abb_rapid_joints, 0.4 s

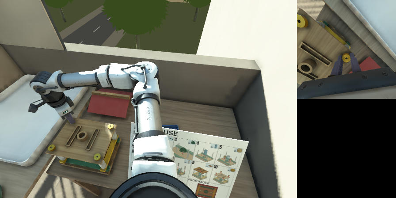R joints -2 96 -96 95 -85 84 -43, 593 408 172, 0 0 -100, 65 76 0, 23. Torso joints 661. Base. Camera 250 7 712, 68 6 -73, 9 -100 0
MoveAbsJ [-2.0,95.7,-96.0,95.0,-85.0,83.6,-42.9], vmax, fine, tool0;
g_MoveTo 23.1;
Set_torso [660.8];
Set_base [0.0,0.0,0.0];

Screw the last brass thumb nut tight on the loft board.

MoveAbsJ [-2.2,97.2,-97.4,95.1,-83.7,81.7,10.8], vmax, fine, tool0;
g_MoveTo 13.7;
Set_base [0.1,0.0,0.0];
